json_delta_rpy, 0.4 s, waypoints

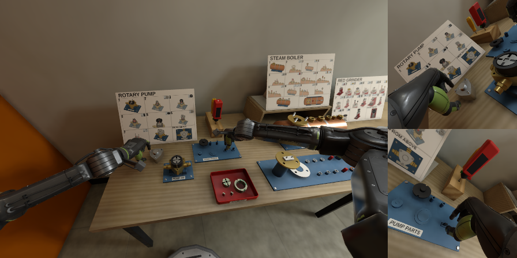R 542 -246 55, 0 0 -100, 99 -12 0, 8, tips 14 30 124, 15 63 125, 6 44 74, -10 40 66, -22 39 60. L 515 152 89, 32 -11 -94, -88 33 -34, 23, tips 14 -20 125, 15 -74 125, 7 -44 74, -10 -40 66, -21 -39 60. Base. Head -8 40. Camera 107 -12 561, 76 -10 -65, -14 -99 0

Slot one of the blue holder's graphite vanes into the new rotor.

{"right": {"position": {"x": -1.0, "y": 1.3, "z": -23.4}, "rotation": {"roll": 0.4, "pitch": -0.2, "yaw": 0.8}, "thumb": {"thumb_x": 0.0, "thumb_y": 0.1, "thumb_z": 0.0}, "index": {"index_x": -0.7, "index_y": 0.6, "index_z": 0.1}, "middle": {"middle_x": 0.2, "middle_y": -0.2, "middle_z": 0.1}, "ring": {"ring_x": 0.1, "ring_y": 0.0, "ring_z": 0.2}, "little": {"little_x": 0.2, "little_y": 0.0, "little_z": 0.1}}, "left": {"position": {"x": -0.1, "y": -0.1, "z": 0.0}, "rotation": {"roll": -0.1, "pitch": 0.0, "yaw": 0.0}, "thumb": {"thumb_x": 0.2, "thumb_y": 0.1, "thumb_z": 0.0}, "middle": {"middle_x": 0.0, "middle_y": 0.1, "middle_z": 0.0}, "little": {"little_x": 0.3, "little_y": 0.1, "little_z": -0.4}}, "base": {"forward": 0.0, "left": -0.1, "turn_left": 0.0}}
